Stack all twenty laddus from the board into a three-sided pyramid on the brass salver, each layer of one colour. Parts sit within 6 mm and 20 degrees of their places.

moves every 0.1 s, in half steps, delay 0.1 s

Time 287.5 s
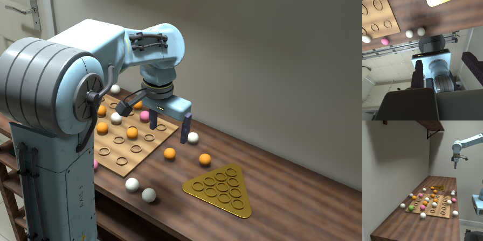C535 R496624414500600500585500448072e468553339

hold
B500503500
B500511500
B500521500
B500532500
B500542500
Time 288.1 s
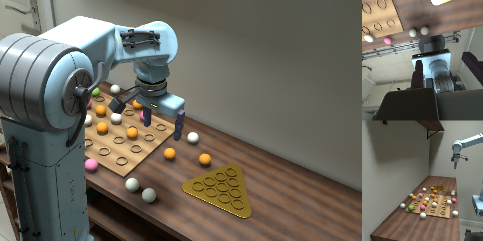C535 R493624416500600500585500448072e465553341

B501550501
B501556501
B500560500
B500563500
B500565500
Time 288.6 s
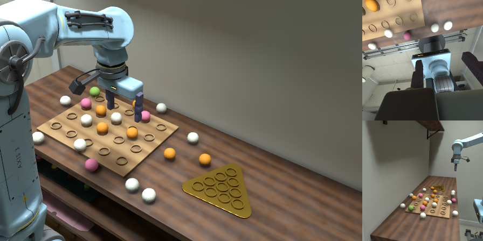C535 R466624432500600500585500448072e441553356

B501563501
B501560501
B500556500
B500550500
B500542500
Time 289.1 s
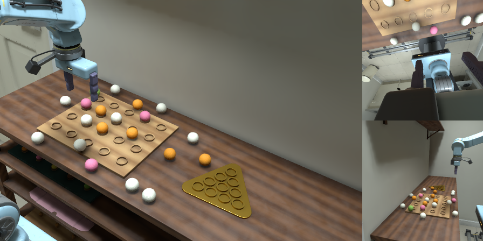C535 R437624450500600500585500448072e412553373

B501534500
B501524500
B500513500
hold
hold
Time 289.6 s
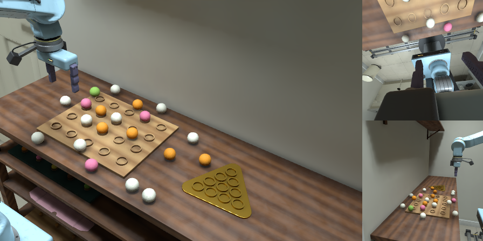C535 R426624457500600500585500448072e398553382

hold
hold
hold
R513508491500500500476
R528518483
R541528474
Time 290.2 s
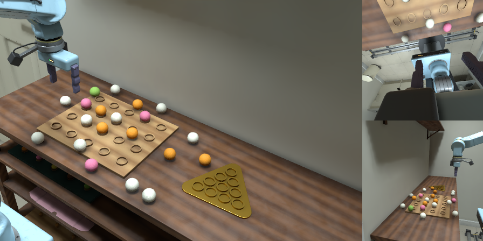C535 R427625456500600499585500448070e398552382

R550534469
R560542462
R569550457
R572552455
R575554455
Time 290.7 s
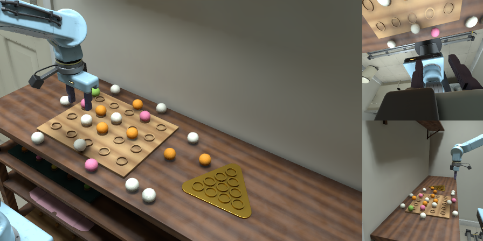C535 R442635447500600500585500448048e401553383

R573554456
R571554456
R571556456
R572558457
R569558457
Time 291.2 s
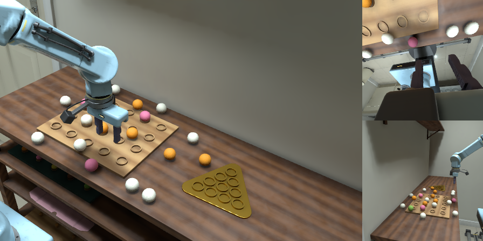C535 R462650435499600500586500448048e410554389

R569558457
R571560456
R568558459
R559552464
R550542472
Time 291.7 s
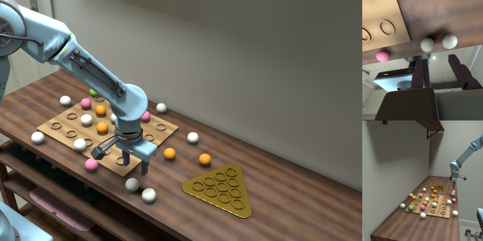C535 R481667423499600499586500448048e427559396

R535530479
R522520486501500499500
R512510492
hold
hold
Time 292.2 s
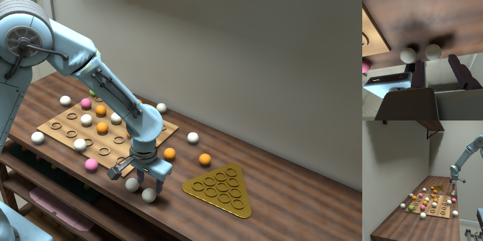C535 R490675417500600500586500448048e437563398

hold
R500518497
R498536494
R499538496
R500528497
